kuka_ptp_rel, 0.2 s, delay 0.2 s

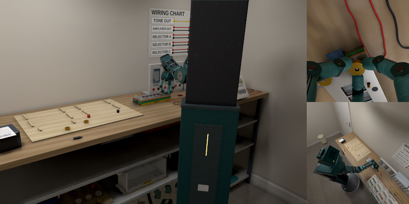R joints -33 29 80 -26 -79 -141, 530 236 59, 0 0 -100, -99 15 0, 18, tips 0 -19 151, 14 8 151, -15 9 151. Torso joints 743. Base. Camera -1162 88 503, 95 14 -29, 15 -99 2

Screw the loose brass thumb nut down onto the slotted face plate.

PTP_REL {A1 -0.68, A2 5.57, A3 -10.59, A4 -3.89, A5 -9.87, A6 20.15}
GRIP(1.7)
SET_thumb({thumb_x 0.0, thumb_y 5.6, thumb_z -5.1})
SET_index({index_x -4.7, index_y -3.4, index_z -5.9})
SET_middle({middle_x 4.9, middle_y -2.5, middle_z -6.5})
